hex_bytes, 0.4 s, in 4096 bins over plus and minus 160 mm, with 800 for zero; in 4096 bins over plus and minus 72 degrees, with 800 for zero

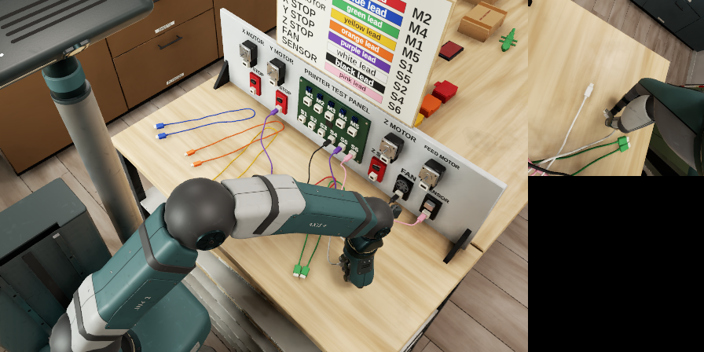R 175 962 505, -27 80 54, 22 60 -77, 0, tips 15 37 125, 16 59 126, 7 45 63. Base. Camera 1009, -1 78 62, 100 1 0

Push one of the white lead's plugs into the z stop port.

7ED7EE81779870B474FFF8117FF806800800800800800800800800800
